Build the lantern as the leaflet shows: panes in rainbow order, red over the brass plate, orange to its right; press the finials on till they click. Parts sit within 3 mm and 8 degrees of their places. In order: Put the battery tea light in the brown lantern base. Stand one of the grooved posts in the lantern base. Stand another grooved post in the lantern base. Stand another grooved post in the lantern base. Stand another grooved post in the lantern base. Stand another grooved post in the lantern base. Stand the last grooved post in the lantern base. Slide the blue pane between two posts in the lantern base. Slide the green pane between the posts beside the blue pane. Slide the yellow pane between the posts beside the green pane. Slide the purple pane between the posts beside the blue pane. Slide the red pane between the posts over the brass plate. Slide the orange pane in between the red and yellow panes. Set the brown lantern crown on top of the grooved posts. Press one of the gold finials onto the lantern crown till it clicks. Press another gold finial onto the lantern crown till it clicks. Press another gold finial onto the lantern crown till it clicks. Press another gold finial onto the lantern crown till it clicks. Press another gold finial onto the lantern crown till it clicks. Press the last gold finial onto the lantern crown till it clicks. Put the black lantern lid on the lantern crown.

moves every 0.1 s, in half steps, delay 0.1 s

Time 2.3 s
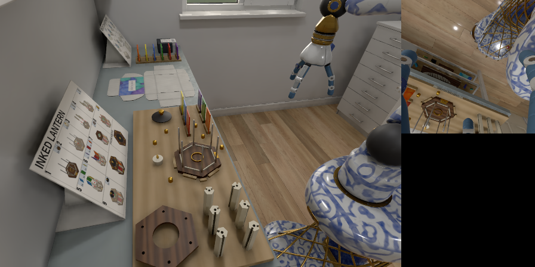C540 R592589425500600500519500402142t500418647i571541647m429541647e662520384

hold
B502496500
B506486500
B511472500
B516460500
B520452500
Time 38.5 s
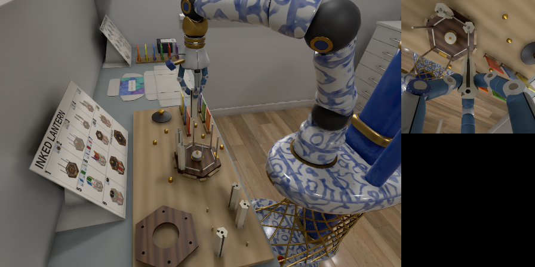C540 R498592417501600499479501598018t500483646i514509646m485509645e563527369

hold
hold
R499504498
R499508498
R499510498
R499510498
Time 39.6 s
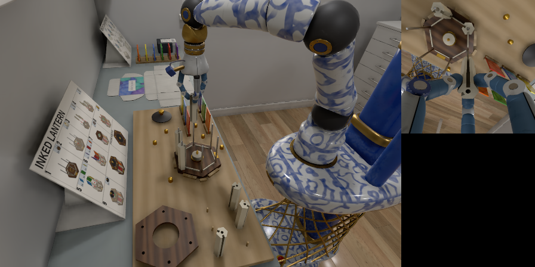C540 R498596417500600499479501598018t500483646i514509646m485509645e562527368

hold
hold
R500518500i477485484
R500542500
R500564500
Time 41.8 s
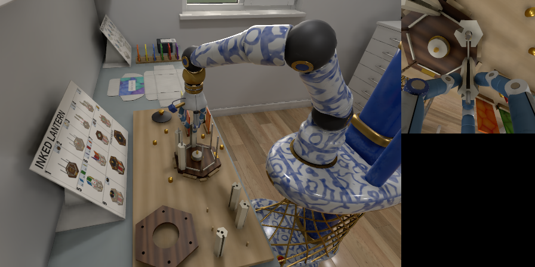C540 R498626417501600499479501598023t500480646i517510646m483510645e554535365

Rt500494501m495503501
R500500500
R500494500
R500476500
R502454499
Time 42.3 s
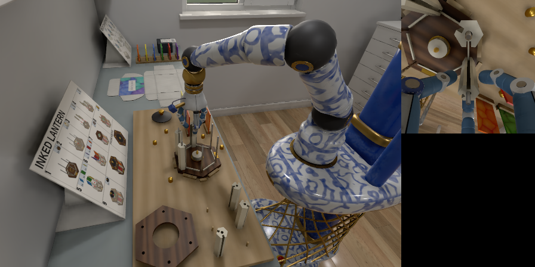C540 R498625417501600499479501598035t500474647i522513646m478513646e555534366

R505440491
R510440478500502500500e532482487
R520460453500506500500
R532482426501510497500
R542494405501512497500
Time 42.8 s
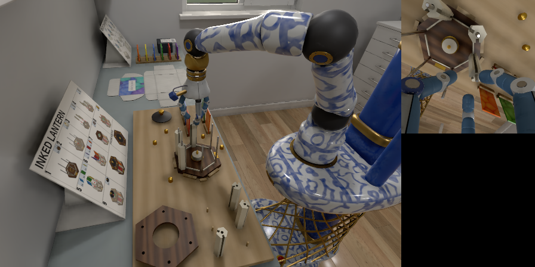C540 R502612409500600499482501598036t500474647i522513646m478513646e566529360

R549498391500514500500e578496444
R553500385500514500500e581502442
R552500383499514498500e580508445
R551500386499514498500e578514450
R551502386499516498500e577520453
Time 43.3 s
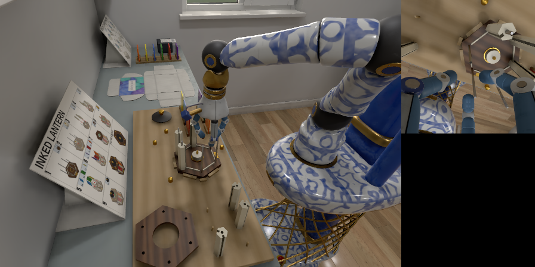C540 R514612380500600500494500600036t500474647i522513646m478513646e588530345

R552502383499516498500e575524458
R550500384499514498500e573528462
R549500387499514498500e568530466
R546504395497514499500e560530472
R538514412497510499500
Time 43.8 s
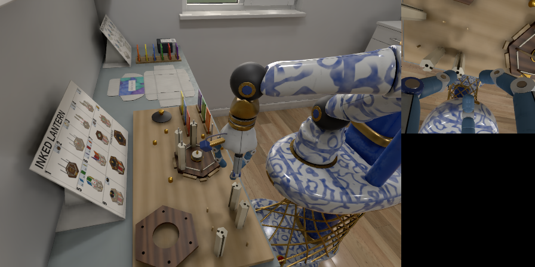C540 R528612349500600501509499600036t500474647i522513646m478513646e608538335

R528526436499508498500
R514536465
R506534484
R500520496
R500506500
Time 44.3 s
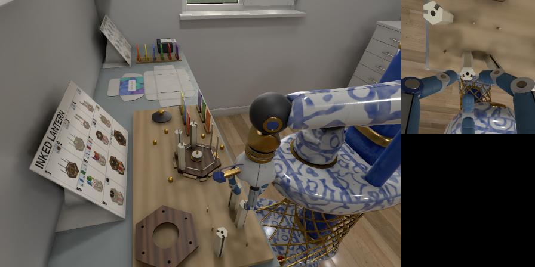C540 R533619337501600501514499599036t500474647i522513646m478513646e612542332

hold
hold
R500510500498502501500
R498522501
R500528500
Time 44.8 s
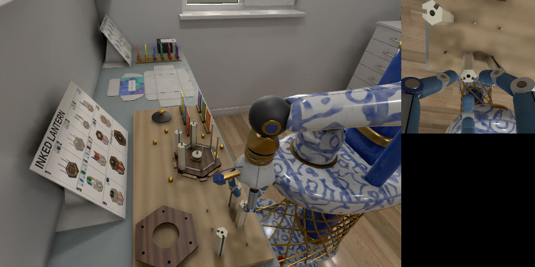C540 R533621337501600500514500599036t500474647i522513646m478513646e612543331

R500530500t500503500i499499500m502499500
R500528500t500508500i494497500m507496500
R500522500t500511500i491495500m510494500
R500512500t500505500i491495500m506496500
Rt500505500i496498500m504497500
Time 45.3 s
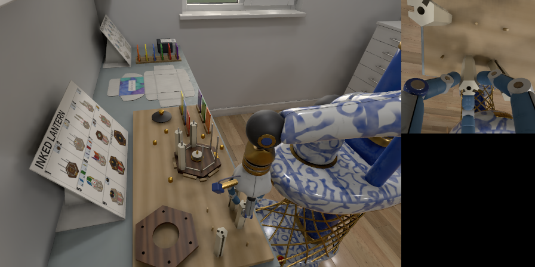C540 R533628337501600500514500599021t500482647i517510647m484509647e611544330

Rt500508496i492495495m509495495
Rt500516492i483490489m519489488
Rt500519489i477486484m524486483
Rt500519489i476486484m524486483
R501496502t500519489i476486484m524485483
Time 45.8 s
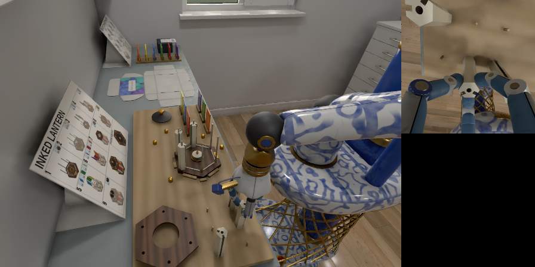C540 R533628337501600500514500599018t500484646i516509646m486509646e611544330

R501482502
R500462500t500519489e507492506
R498440501e508486512
R497426503500498500500e507478519
R496420511500492500500e502472523
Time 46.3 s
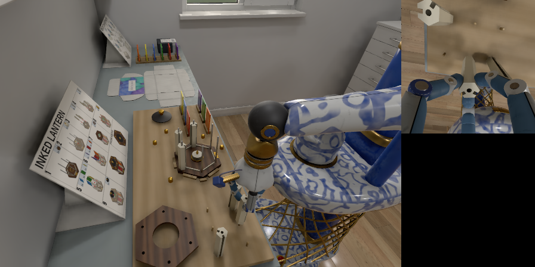C540 R533619337500600500514500599017t500484646i516509646m486509646e613541333

R492420515500486500500
R482424528502476499500
R474432543501464497500
R462448562499448498500
R457462577500436500500
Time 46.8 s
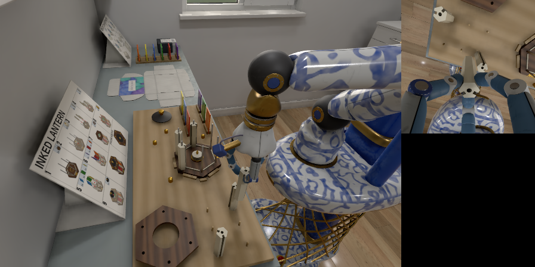C540 R528599345501600499491501600017t500484646i516509646m486509646e607530343

R453470584501430502500
R452474582503428501500
R450476583502428499500
R452478582500430500500
R455478578500434500500i475486483
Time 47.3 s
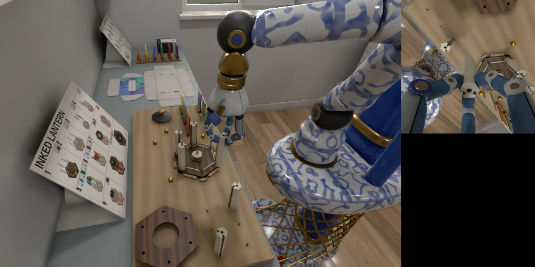C540 R515591367502600500431502572017t500484646i516509646m486509646e594518362

R460480570501440502500
R466488555501452502500
R475498540501464502500
R485514525501478502500
R492524512500488500500
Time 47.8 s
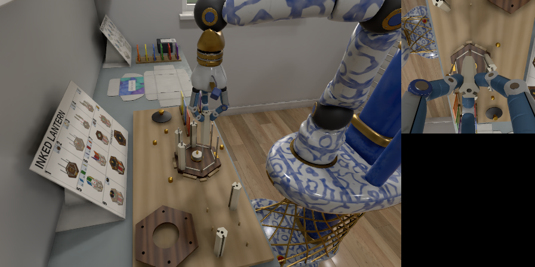C540 R506589382501600499406501534017t500484646i516509646m486509646e585517371

R497518503
Re500504491
R502500499
hold
R500500500
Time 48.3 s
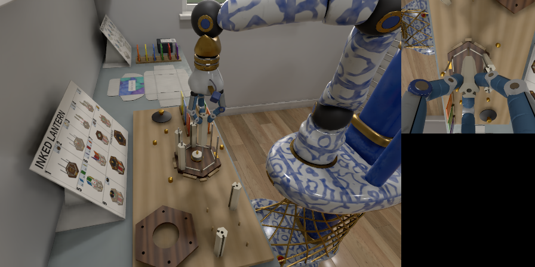C540 R506592383501600499405501531017t500484646i516509646m486509646e584517369

R500504500
R502510499
R502512499503500501500
R502510499
R502510499
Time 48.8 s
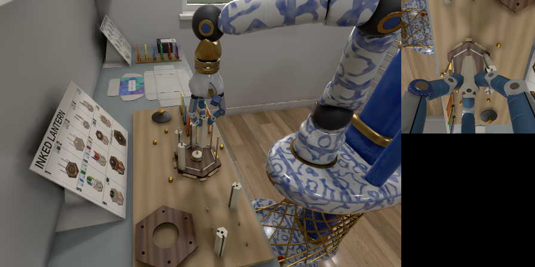C540 R506594383501600501405501531017t500484646i516509646m486509646e585518369

R500510500
R499510498
hold
hold
R501502502
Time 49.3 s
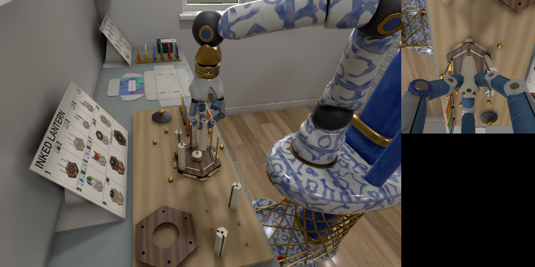C540 R506596383501600501405501531017t500484646i516509646m486509646e584518368

R501518502
R500540500
R498562501
R498576501
R500582500e474520477
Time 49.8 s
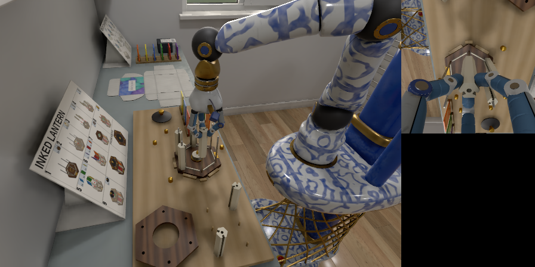C540 R506609383501600501405501531017t500484646i516509646m486509646e581520365

R502576499e474520477
R500560500e479516483
R500542500e484510490
R502528499e489508494
R500520500e492506497
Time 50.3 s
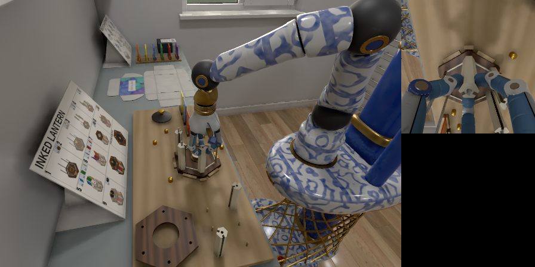C540 R507624383501600501405501531017t500484646i515509646m486509646e575524361

R500510500e495504498
R500502500
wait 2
R500502500t500510495i487492493m513492493
R500504500t500501500i499500500m501500500
Rt500499500i501500500m499500500
Rt500499500i501501500m499501500
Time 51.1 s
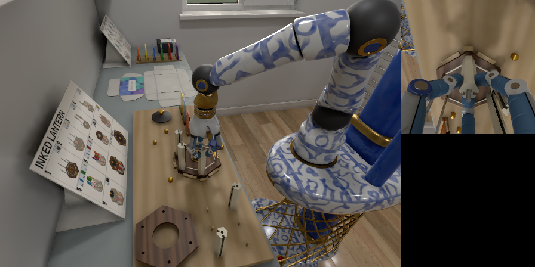C540 R507625383501600501405501531021t500483646i517510646m484510647e574525361

Rt500498500i501501500m499501500
Rt500498500i502501500m498501500
Rt500492500i506503500m494503500
R500500500
Ri503502500
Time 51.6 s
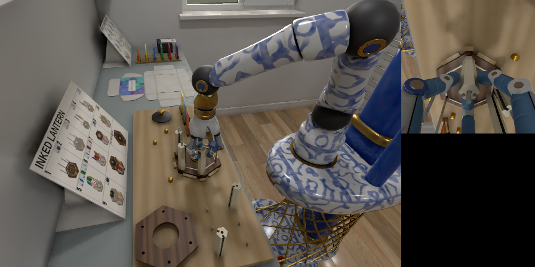C540 R507626383501600501405501531033t500476646i522513646m479512647e574525361

R500496500
R500480500
R502460499
R503444497
R507440490500504500500
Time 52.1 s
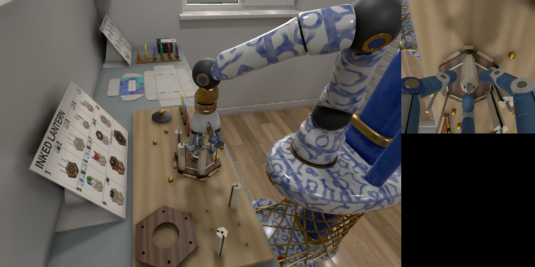C540 R507618382501600501405500531036t500474646i522513646m477513647e578522363

R520458473500512500500
R534480455500518500500e543490493
R549496435499524498500e553496482
R560504419499532498500e561498478
R565508412500534500500e566502476
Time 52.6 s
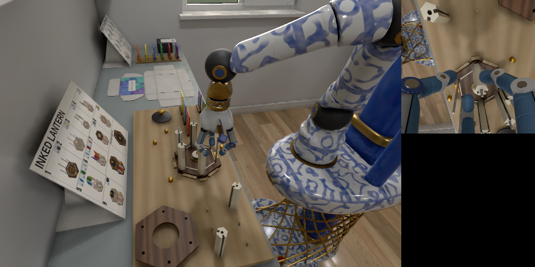C540 R517613368501600501413500549036t500474646i522513646m477513647e592519361

R562510416500532500500e563506473
R552512432497528499500e549510473
R540516448497522499500e535510475
R523526469499512498500e516510482
R510528484
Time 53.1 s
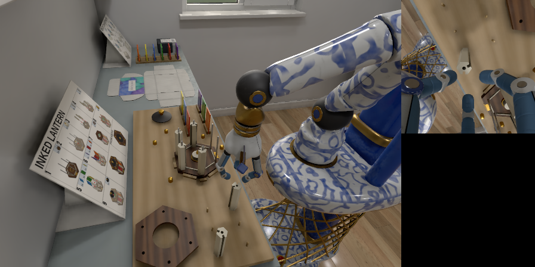C540 R529617352500600501426500567036t500474646i522513646m477513647e604522354

R503518497500502500500
hold
hold
hold
R500512500
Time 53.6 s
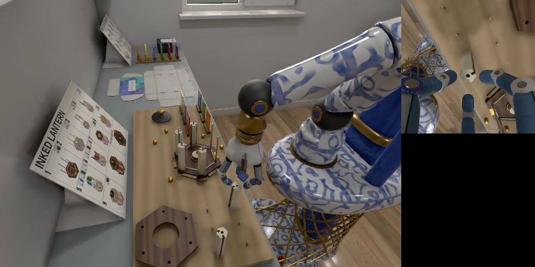C540 R530620352500600501427500568036t500474646i522513646m477513647e603523353

R500524500499500498500
R500528500
R500530500t500502500i499499500m503499500
R500528500t500508500i494496500m507496500
R500522500t500511500i491494500m510494500
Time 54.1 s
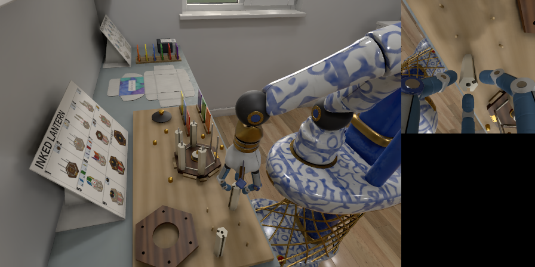C540 R530627352501600500427501568031t500477646i521512646m480512647e600524351

R500512500498500501500t500503500i498499500m502499499
Rt500506498i492496497m509495496
Rt500513494i483491491m517490490
Rt500520489i475486484m525485484
Ri476486484
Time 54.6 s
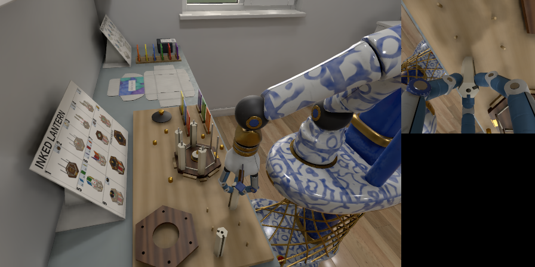C540 R530629351501600500427501568018t500483646i515509646m486508645e599525351

Rt500519489
R500498500
R500482500
R498462501
R498442505500498500500
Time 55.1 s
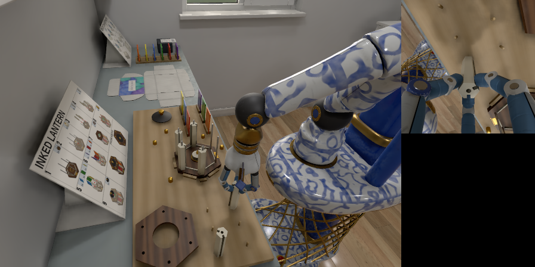C540 R530625351501600500427501568017t500484645i515509645m486508645e601523352

R497432512500496500500e519482526
R492432535502490499500
R486438560502484499500
R480440580500478500500
R476440591499472498500
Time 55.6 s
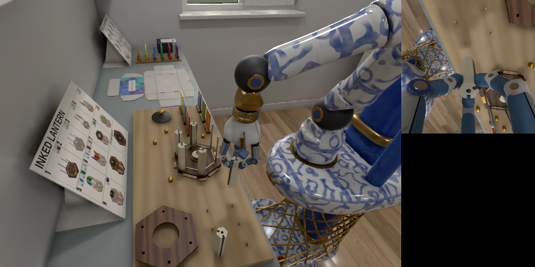C540 R527607363500600499419501559017t500484645i515509645m486508645e603517365

R477440597501470497500
R475440598502472499500
R476444591502474499500i478485485
R479450583502476499500
R483464568500480500500
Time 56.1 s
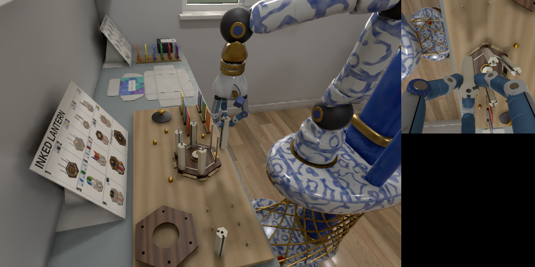C540 R521592387502600498407502537017t500484645i515508645m486509645e599512382

R489480552500486500500
R494502529502490499500
R496516515
R498514505
R498506501501500502500
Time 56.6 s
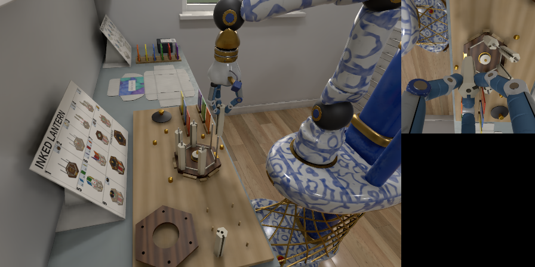C540 R519592395502600499404503529017t500484645i515508645m486509645e596511390

Ri477486484m522485485
hold
hold
R500504500
R502508499500502500500
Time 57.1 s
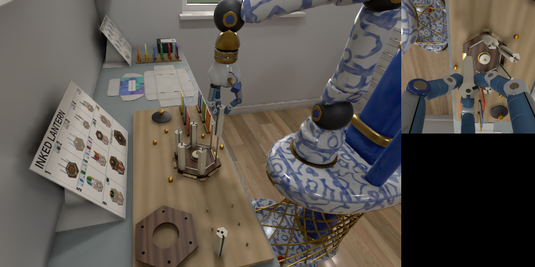C540 R519593394502600499404502529017t500483645i515508645m486508645e597511389

R502510499500504500500
R500510500e501500506
R500512500e501500511
R500512500e500500509
R500508500e499500507
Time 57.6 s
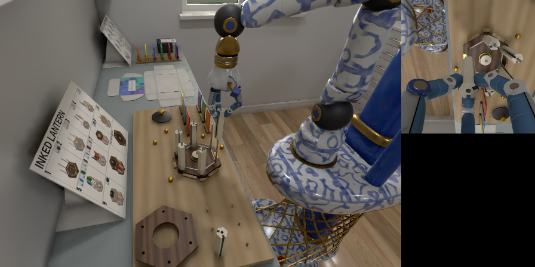C540 R519596394502600499405502531017t500483645i515508645m486508645e596511391

R500504500501500502500e502500504
R500500500e503500501
hold
hold
R499520503i478485484m522485485
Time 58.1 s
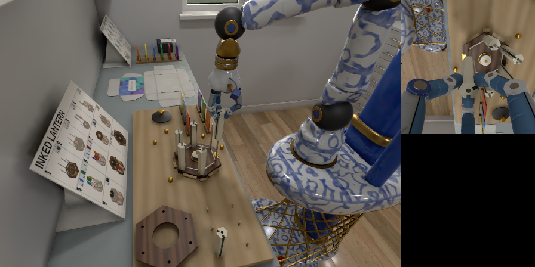C540 R519597394501600499405501531017t500483645i515508645m486508645e597511391

R501542502
R498562501e471506608
R497576499e457514597
R497584499e453518566
R499578498e457518544
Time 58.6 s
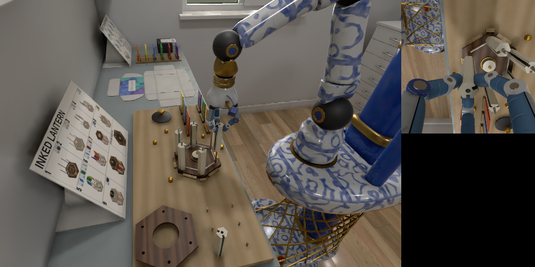C540 R519614394501600499405502530017t500483646i515508645m486508645e588513414

R501560497e467514529
R500542500e476510515
R500528500e485508509
R500520500e488506508
R500512500t500520489m521486486e493502503
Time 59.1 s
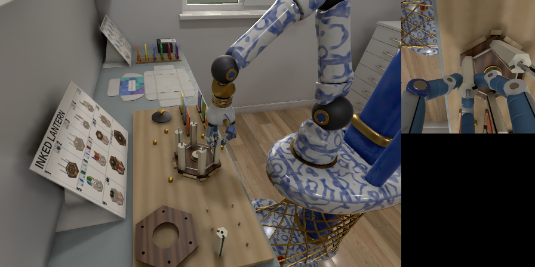C540 R519625394501600499405501530017t500483646i515508645m486508645e581516419

Re497500499
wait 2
R500502500t500510495i489492493m511492494
R500504500t500500499i499500500m501500500
Rt500499500i501500500m499500500
Rt500499500i501501500m499501500
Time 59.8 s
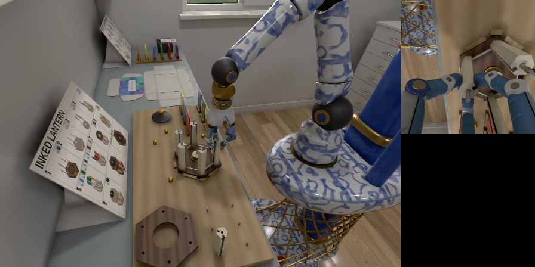C540 R519626394501600499405501530020t500481646i516509646m485509646e581516419

Rt500498500i501501500m499501500
Rt500498500i502501500m498501500
Rt500494500i506503500m494503500
Rt500494501i505503501
Rm495503501
R500498500
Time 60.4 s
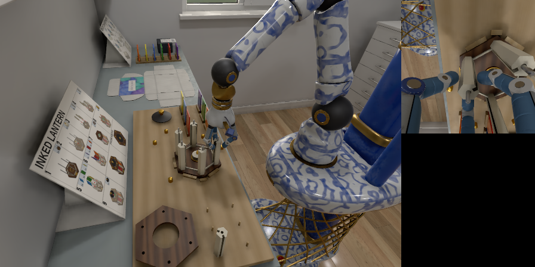C540 R519626394501600499405501530033t500475646i522512646m479512646e581517419

R500486500
R500470500
R500454500i501501500
R500444500
R500448500
